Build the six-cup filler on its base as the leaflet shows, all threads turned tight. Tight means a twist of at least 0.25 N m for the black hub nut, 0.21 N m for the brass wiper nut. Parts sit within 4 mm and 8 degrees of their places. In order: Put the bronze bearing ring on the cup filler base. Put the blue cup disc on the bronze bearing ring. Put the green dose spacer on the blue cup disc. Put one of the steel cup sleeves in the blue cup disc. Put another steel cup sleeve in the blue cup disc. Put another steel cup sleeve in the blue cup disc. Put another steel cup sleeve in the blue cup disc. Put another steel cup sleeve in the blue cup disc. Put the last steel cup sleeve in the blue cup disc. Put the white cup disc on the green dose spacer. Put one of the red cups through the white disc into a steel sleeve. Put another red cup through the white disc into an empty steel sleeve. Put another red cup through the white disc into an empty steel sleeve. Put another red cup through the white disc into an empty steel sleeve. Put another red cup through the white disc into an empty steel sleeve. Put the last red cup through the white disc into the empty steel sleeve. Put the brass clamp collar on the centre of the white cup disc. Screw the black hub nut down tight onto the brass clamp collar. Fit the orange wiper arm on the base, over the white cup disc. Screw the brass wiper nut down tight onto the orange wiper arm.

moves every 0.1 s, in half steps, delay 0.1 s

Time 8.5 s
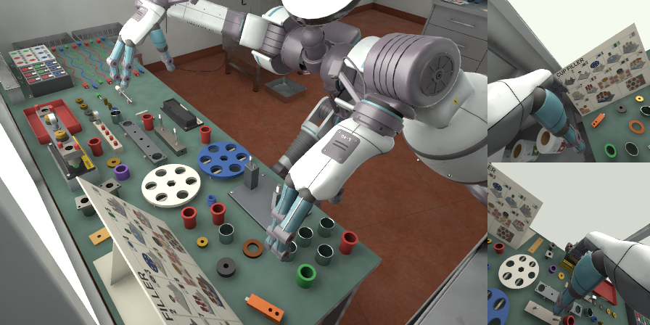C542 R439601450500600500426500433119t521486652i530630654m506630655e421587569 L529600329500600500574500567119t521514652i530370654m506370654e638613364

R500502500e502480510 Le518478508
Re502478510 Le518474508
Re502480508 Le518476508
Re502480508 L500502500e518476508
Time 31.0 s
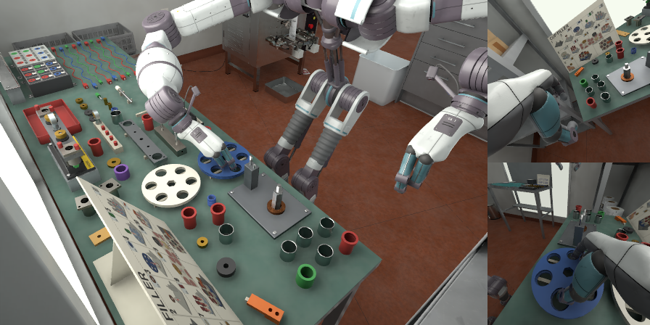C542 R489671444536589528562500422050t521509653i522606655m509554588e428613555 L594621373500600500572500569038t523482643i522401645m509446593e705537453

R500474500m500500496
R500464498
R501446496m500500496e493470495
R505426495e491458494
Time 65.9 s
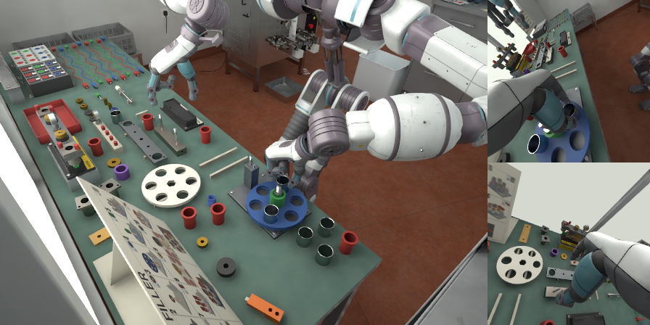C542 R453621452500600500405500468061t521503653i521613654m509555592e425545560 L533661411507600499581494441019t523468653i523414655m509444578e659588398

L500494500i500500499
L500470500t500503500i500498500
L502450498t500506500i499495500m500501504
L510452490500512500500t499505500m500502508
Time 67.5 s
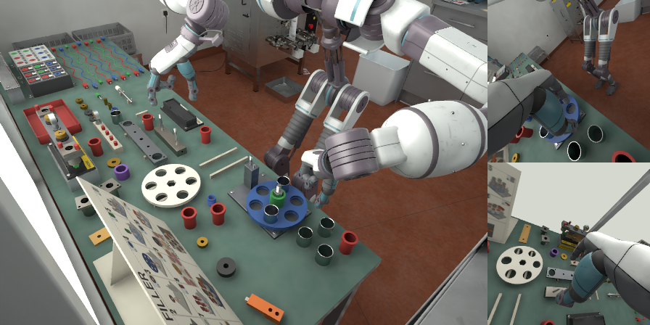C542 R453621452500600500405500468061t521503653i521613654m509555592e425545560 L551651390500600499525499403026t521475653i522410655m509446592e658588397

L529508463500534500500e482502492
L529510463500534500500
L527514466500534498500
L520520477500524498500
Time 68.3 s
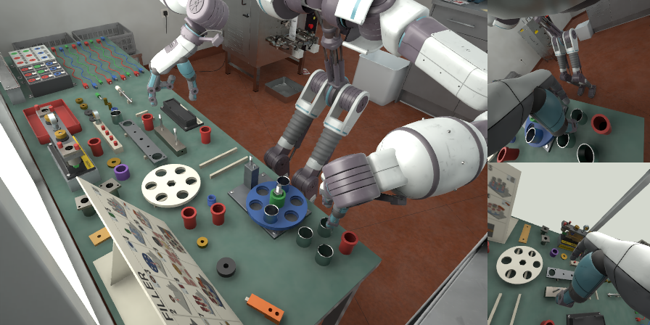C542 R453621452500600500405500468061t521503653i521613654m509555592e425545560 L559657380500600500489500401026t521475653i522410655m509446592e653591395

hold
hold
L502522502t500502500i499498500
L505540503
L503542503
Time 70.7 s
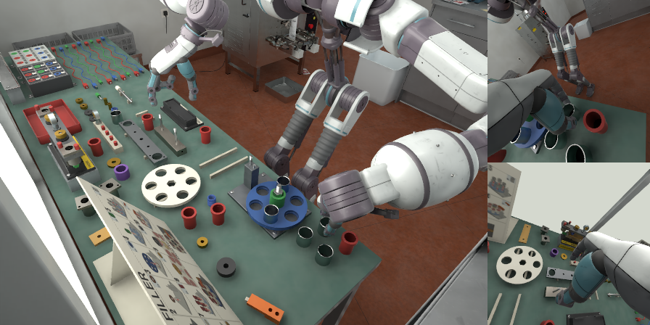C542 R453621452500600500405500468061t521503653i521613654m509555592e425545560 L560667380500600500489500401016t521468653i523416655m509446588e652593395

L485436517500514500500m500500496
L469428535500518500500m500500496
L452444553500520500500
L440466566500520500500m500500496e452514484
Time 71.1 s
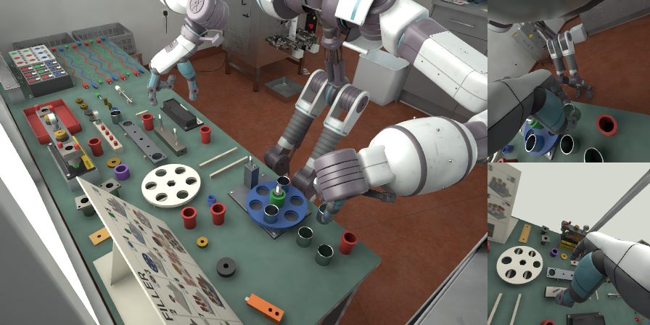C542 R453621452500600500405500468061t521503653i521613654m509555592e425545560 L557655384500600500480500402017t521468653i523417655m509446583e650592394

L442490565502518498500e445520483
L450504556502516500500e452522488
L467514538502510500500m500498499
L484514520500506500500
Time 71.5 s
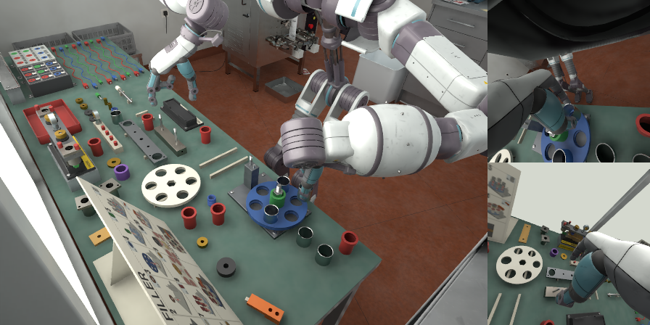C542 R453622452500600501405500468061t521503653i521613654m509555592e425545560 L545652398500600500467500406017t521468653i523417655m509446579e640597391

L495516507
L500512502
hold
L500502500
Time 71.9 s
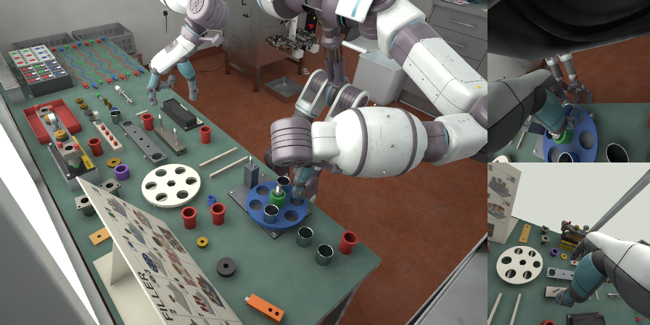C542 R453621452500600500405500468061t521503653i521613654m509555592e425545560 L543655400500600500464500407017t521468653i523417655m509444579e637599390

hold
hold
hold
L502504500493500504500
L502510502485500505500
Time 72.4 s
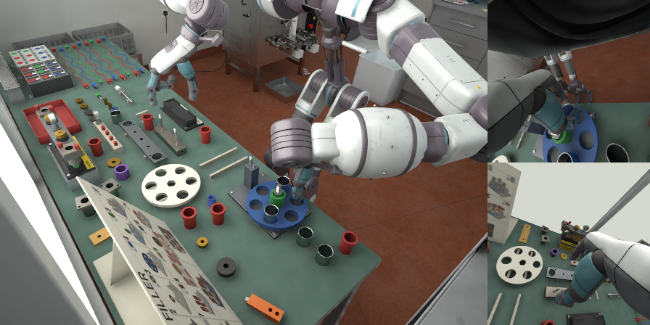C542 R453621452500600500405500468061t521503653i521613654m509555592e425545560 L543655400500600500464500407017t521468653i523417655m509444579e637599390

L503512505483500506500
L501512506483500506500
L501512504485500505500
L503512503491500504500
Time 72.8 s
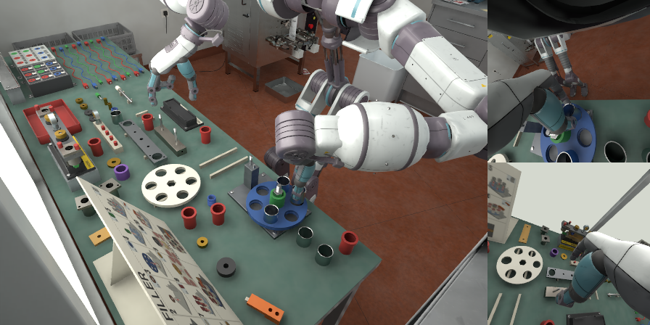C542 R453621452500600500405500468061t521503653i521613654m509555592e425545560 L543658400496599488464487407017t521468653i523417655m509444579e641598391

L503508505
L501504506506500499500
L500502498517500494500
L496504489527500490500
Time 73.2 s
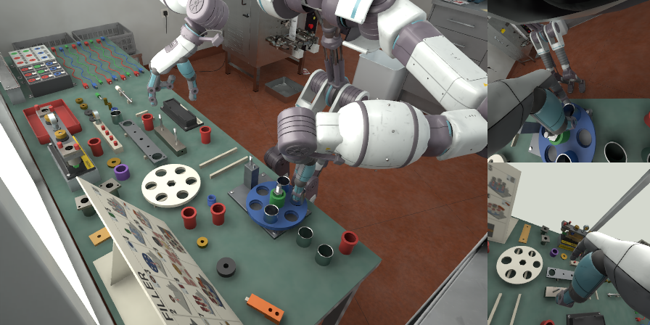C542 R453621452500600500405500468061t521503653i521613654m509555592e425545560 L544659401495599485465484408017t521468653i523417655m509444579e642597392

L496506489521500492500
L496508493509500496500
hold
hold
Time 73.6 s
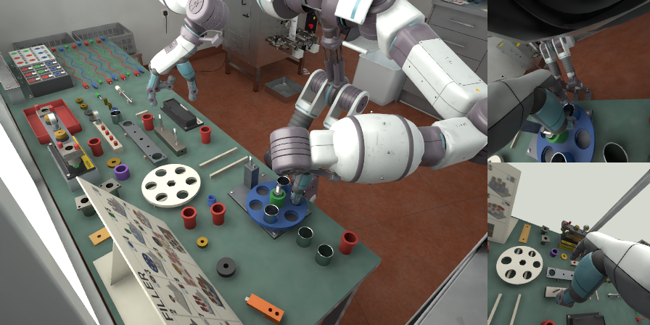C542 R453622452500600500405500468061t521503653i521613654m509555592e425545560 L543661400500600499464499407017t521468653i523417655m509444579e638600391

hold
hold
Lt502482496i502518495
Lt501494499i501506499
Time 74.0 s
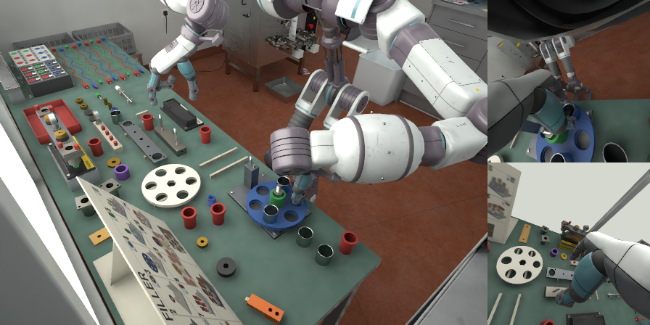C542 R453621452500600500405500468061t521503653i521613654m509555592e425545560 L543661400500600499464499407017t521468653i523417655m509444579e638601391

L500498500t500501500i500499500
hold
L500498500t500501500
L500494500i500500499
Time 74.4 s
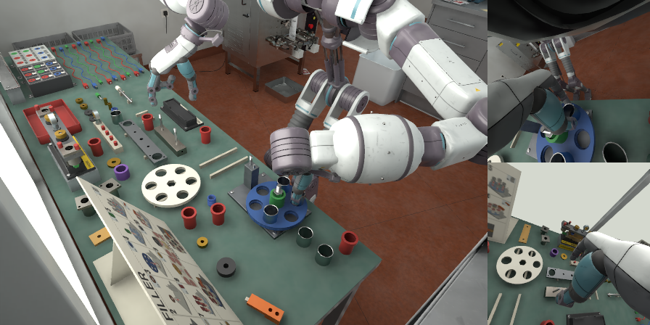C542 R453621452500600500405500468061t521503653i521613654m509555592e425545560 L543661400500600499464499407020t521470653i523414655m509444579e638600391

L500468500t500503500i500498500
L500444492502502500500t500505500i499495500m500501504
L503448458502512500500t500504500i499495500m500502508e488482492
L506468421500520500500t500502500i499497500m500502509
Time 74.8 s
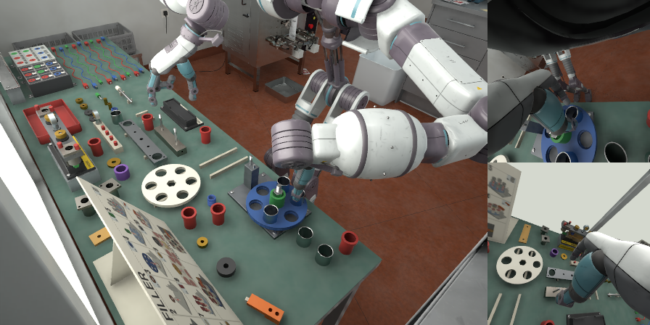C542 R453621452500600500405500468061t521503653i521613654m509555592e425545560 L543654399500600499464499407024t521473653i523412655m509444580e638599391

L505486401500524498500m500501509e469488488
L503500399502524498500e465478487
L503516418500522500500m499500504e469476488
L504528440498518500500e478482492
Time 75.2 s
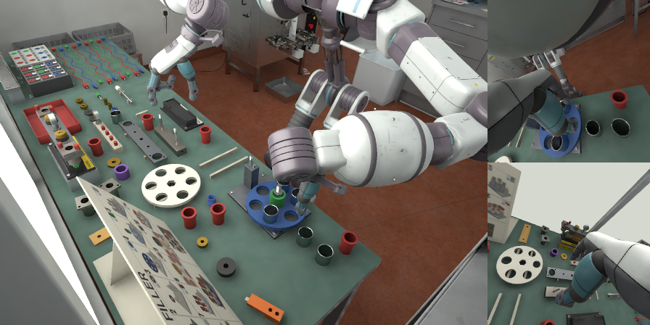C542 R453621452500600500405500468061t521503653i521613654m509555592e425545560 L544650380500600501449501414027t521475653i522409655m509446591e632595388

L504532469498512498500e485490495
L502524489e493492497
L500518498e498492498
L500512500e500492498
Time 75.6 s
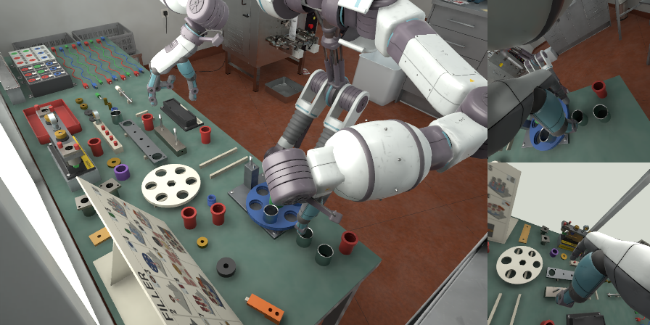C542 R453621452500600500405500468061t521503653i521613654m509555592e425545560 L545655372500600501441501419027t521475653i522409655m508446592e628592387

hold
L500502500
hold
hold
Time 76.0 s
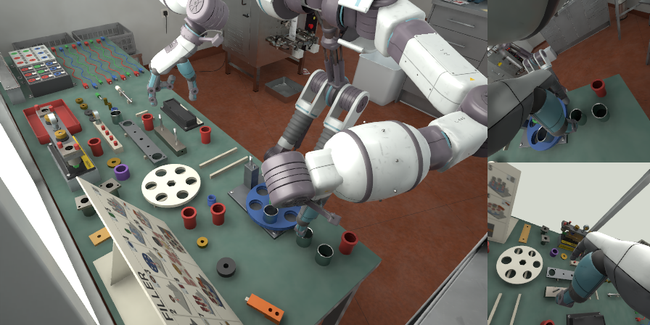C542 R453621452500600500405500468061t521503653i521613654m509555592e425545560 L545657372500600500441500419027t521475653i522409655m508446592e628591387

L500520502t500501500i500499500
L502540502t500502500i500498500
L502544502
L500534500
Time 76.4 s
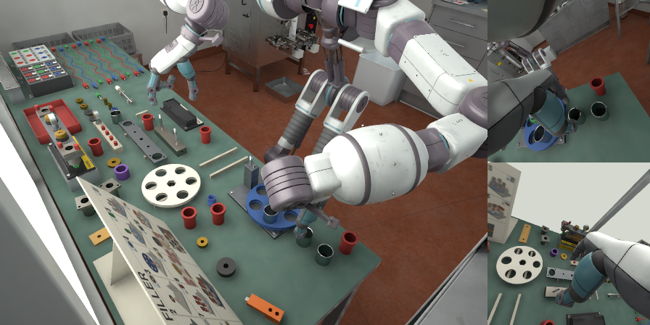C542 R453621452500600500405500468061t521503653i521613654m509555592e425545560 L545661372500600500441500419028t521475653i522408655m508446592e628593387

L500524500
L500514500
L500506500
hold
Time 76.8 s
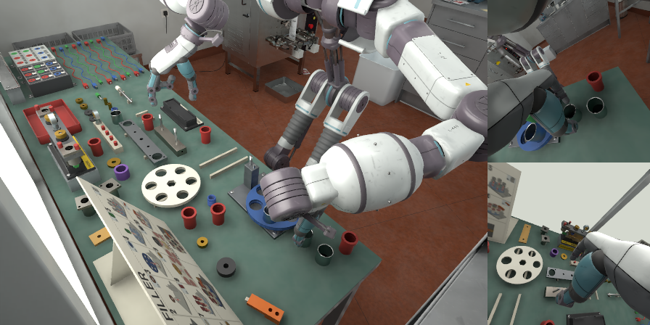C542 R453621452500600500405500468061t521503653i521613654m509555592e425545560 L545667372500600500441500419029t521477653i522407655m508446592e627595387

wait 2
Lt500496500i500504500
Lt500494500i500505500
Li500505500
Lt500495500i500506500
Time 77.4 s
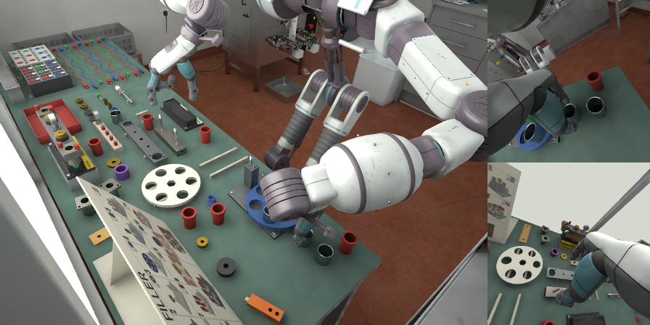C542 R453621452500600500405500468061t521503653i521613654m509555592e425545560 L545667372500600500441500419025t521474653i522410655m508446592e627595387

Lt500496500i500506500
Lt500496500i501506500
Lt500497499
Lt501488497i502512497m500500498
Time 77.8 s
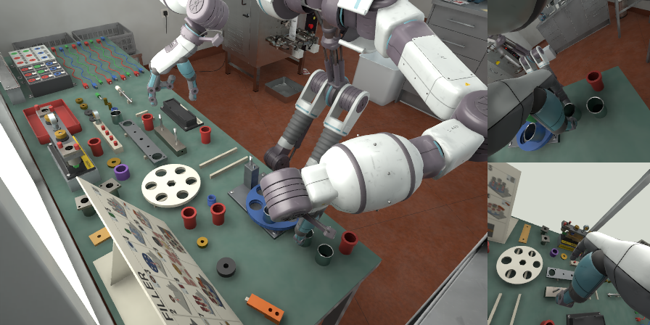C542 R453621452500600500405500468061t521503653i521613654m509555592e425545560 L545667372500600500442500419019t521470654i522415655m508446592e627595387

Lt502480495i503520494m501500496
Lt502477494i503523493
L498484502t502476494i503523493m500500496
L493454506500496500500m500500496
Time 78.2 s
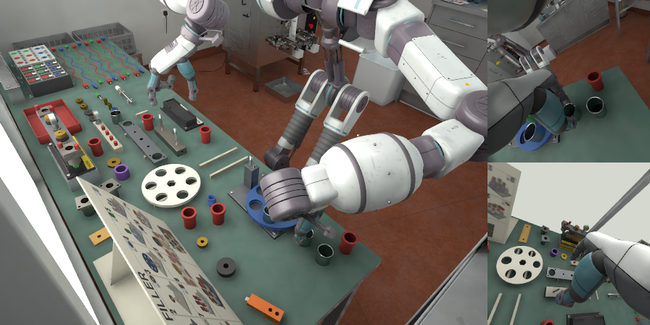C542 R453621452500600500405500468061t521503653i521613654m509555592e425545560 L545667372500600500442500419017t521469653i523417655m509446589e627595387

L481426514500490500500m500500496e497478497
L465414528500488500500t503476493m500500496e489472494
L449418539500488500500
L437428548502488500500m500500496
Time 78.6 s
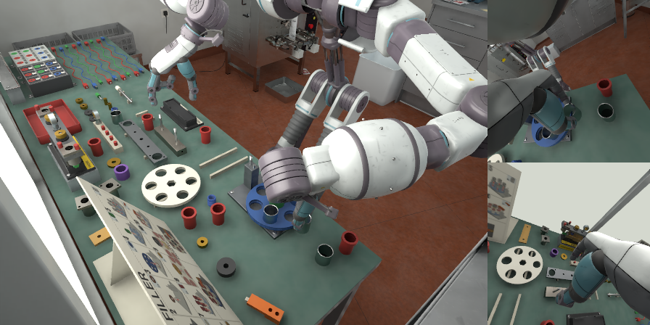C542 R453621452500600500405500468061t521503653i521613654m509555592e425545560 L541653375500600500446500416016t521468653i523417655m509446584e627591386

L427440552502488500500
L420452556500488500500
L422480557500486500500m500499498e443500494
L430520554502486502500e448510497
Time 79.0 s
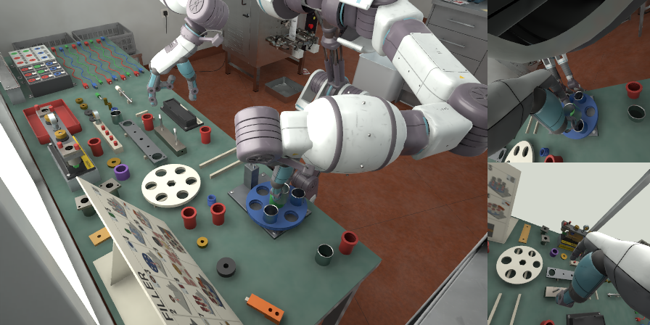C542 R453621452500600500405500468061t521503653i521613654m509555592e425545560 L526640387500600499454499411016t521468653i523417655m509446581e616590385

L447552540502488502500e465522501
L472568522502490502500
L491560508500494502500
L500544500500496502500
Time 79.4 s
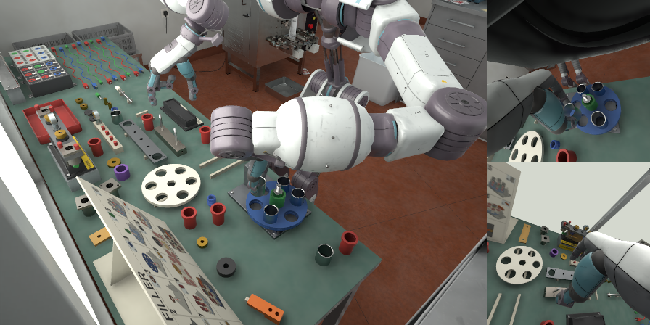C542 R453621452500600500405500468061t521503653i521613654m509555592e425545560 L514648396501600500463500407017t521468653i523417655m509445579e608593385

L502524500
L502512500
L500506500
hold
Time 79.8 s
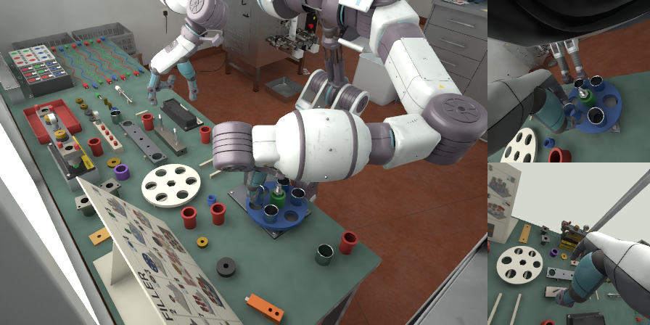C542 R453621452500600500405500468061t521503653i521613654m509555592e425545560 L514654396500600500464500407017t521468653i523417655m509445579e609596385

hold
hold
L499512496513500493500
L498522492524500489500
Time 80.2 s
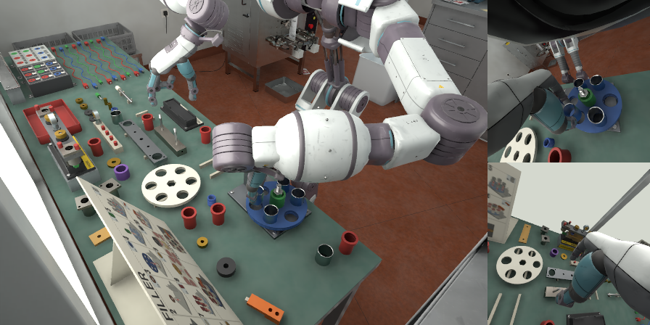C542 R453621452500600500405500468061t521503653i521613654m509555592e425545560 L514655396500600500464500407017t521468653i523417655m509445579e609596385

L496526493523500491500
L496518493511500496500
L497508495
L499502496494500501500
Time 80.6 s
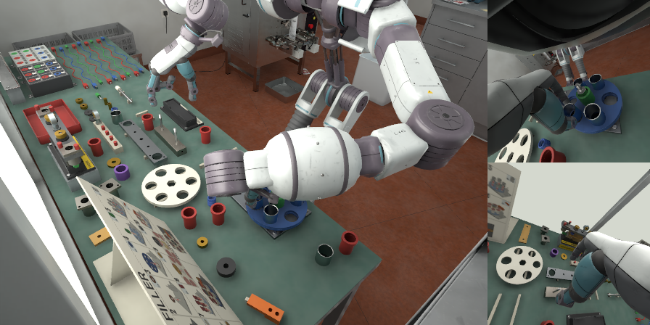C542 R453622452500600500405500468061t521503653i521613654m509555592e425545560 L514659395506599515465516408017t521468653i523417655m509445579e603600386

L501500504481500506500e518484496
L504502511473500510500
L504502511479500508500
L503504505491500504500
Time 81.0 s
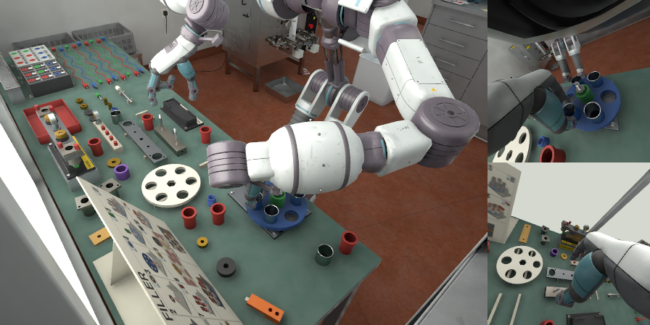C542 R453621452500600500405500468061t521503653i521613654m509555592e425545560 L514660395502600503464504407017t521468653i523417655m509445579e606598385

hold
hold
hold
hold
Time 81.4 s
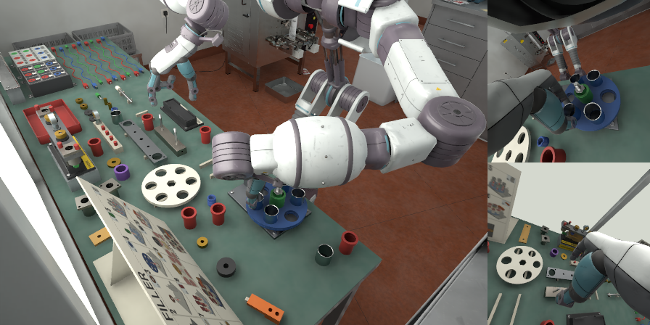C542 R453621452500600500405500468061t521503653i521613654m509555592e425545560 L514661396501600499464499407017t521468653i523417655m509445579e608598385

Lt503482496i503517496m500499500
L500498500t501494499i501506499m500499500
L500498500t500501500i500499500m500501500
Lm500501500
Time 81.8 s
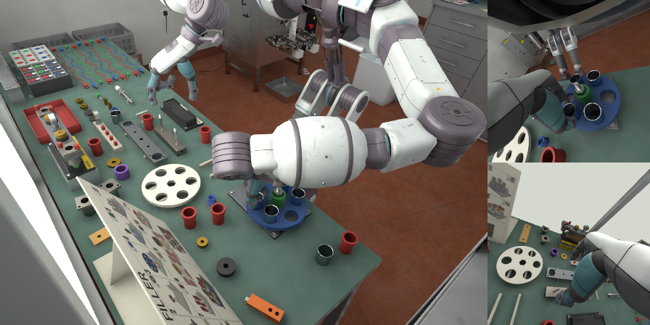C542 R453621452500600500405500468061t521503653i521613654m509555592e425545560 L514661396501600499464499407018t522469653i523416655m509444579e608598385

Lt500501500
L500494500i500500499
L500468500t500503500i500498500
L502442500t500505500i499495500m500500504
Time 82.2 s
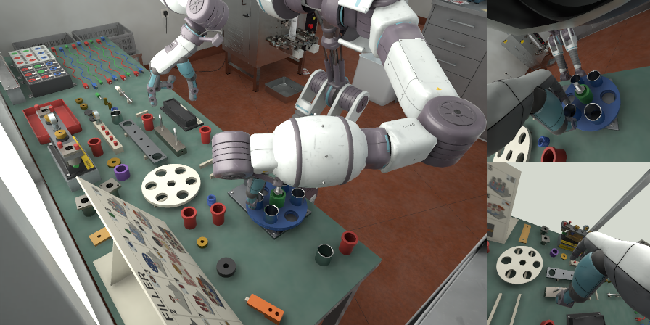C542 R453621452500600500405500468061t521503653i521613654m509555592e425545560 L514659396501600499464499407020t521471653i523414655m509445579e608598385

L514426489500490500500i499495500m500500507e522466495
L531426473500480500500t500502500i499497500m500501510
L552446454500476500500m500500509
L569476440502476500500
